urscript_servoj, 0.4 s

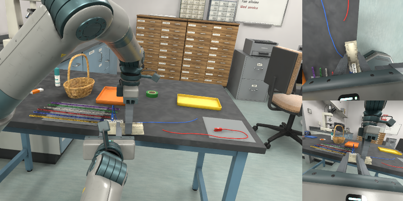R joints 79 -11 -82 91 -73 17 -28, 365 453 883, -32 94 -9, 95 32 0, 30. L joints 137 -4 109 115 49 62 108, 393 548 838, 0 0 -100, 33 -94 0, 38. Torso joints 415. Camera 598 -171 1241, -16 92 -37, 97 21 8
servoj([1.3772, -0.1976, -1.4319, 1.5931, -1.2729, 0.3039, -0.4842]) # right
rq_move(196) # right
servoj([2.3829, -0.0749, 1.9085, 2.0009, 0.8532, 1.0900, 1.8825]) # left
rq_move(179) # left
set_torso([0.415])

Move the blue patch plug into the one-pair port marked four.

servoj([1.3788, -0.1980, -1.4313, 1.5929, -1.2725, 0.3044, -0.4834]) # right
servoj([2.3630, -0.0179, 1.9005, 1.9091, 0.8404, 1.1176, 1.9334]) # left
rq_move(254) # left
